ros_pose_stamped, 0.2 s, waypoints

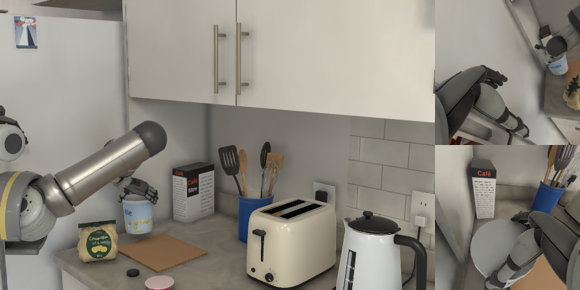R 636 -347 143, 49 14 -86, 28 -96 1, 81, tips 13 -19 99, 19 99 98, 3 97 100, -10 94 100, -23 91 83. L 377 -58 370, 18 -17 -97, -97 13 -21, 81, tips 13 10 103, 18 -89 104, 3 -90 105, -11 -90 102, -24 -88 86. Camera -873 -655 596, 98 2 -17, 2 -100 0
right_pose: {position: {x: 0.6360, y: -0.3468, z: 0.1427}, orientation: {x: -0.954, y: -0.139, z: -0.264, w: 0.035}}
right_gripper: {position: 0.0806}
right_thumb: {thumb_x: 0.0127, thumb_y: -0.0185, thumb_z: 0.0991}
right_index: {index_x: 0.0189, index_y: 0.0994, index_z: 0.0980}
right_middle: {middle_x: 0.0030, middle_y: 0.0971, middle_z: 0.1004}
right_ring: {ring_x: -0.0102, ring_y: 0.0936, ring_z: 0.0995}
right_little: {little_x: -0.0234, little_y: 0.0913, little_z: 0.0833}
left_pose: {position: {x: 0.3774, y: -0.0581, z: 0.3699}, orientation: {x: -0.646, y: 0.753, z: -0.124, w: 0.015}}
left_gripper: {position: 0.0806}
left_thumb: {thumb_x: 0.0126, thumb_y: 0.0104, thumb_z: 0.1033}
left_index: {index_x: 0.0177, index_y: -0.0890, index_z: 0.1043}
left_middle: {middle_x: 0.0033, middle_y: -0.0895, middle_z: 0.1052}
left_ring: {ring_x: -0.0105, ring_y: -0.0901, ring_z: 0.1021}
left_little: {little_x: -0.0236, little_y: -0.0879, little_z: 0.0857}

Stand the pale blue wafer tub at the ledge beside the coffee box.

right_pose: {position: {x: 0.6715, y: -0.4207, z: 0.1413}, orientation: {x: -0.962, y: -0.058, z: -0.267, w: 0.011}}
right_thumb: {thumb_x: 0.0133, thumb_y: 0.0187, thumb_z: 0.1061}
right_index: {index_x: 0.0156, index_y: 0.0699, index_z: 0.1047}
right_middle: {middle_x: 0.0054, middle_y: 0.0814, middle_z: 0.1028}
right_ring: {ring_x: -0.0094, ring_y: 0.0890, ring_z: 0.1010}
left_pose: {position: {x: 0.3772, y: -0.0582, z: 0.3698}, orientation: {x: -0.651, y: 0.750, z: -0.119, w: 0.016}}
